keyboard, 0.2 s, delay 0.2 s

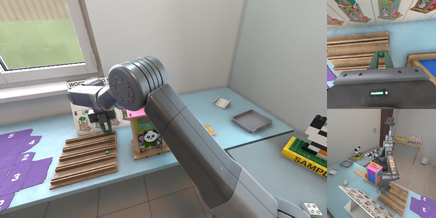R -295 477 561, 1 100 0, 96 0 28, 17. Base. Camera 1303, -2 54 84, 100 3 0

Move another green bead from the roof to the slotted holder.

> a2 f8 z11
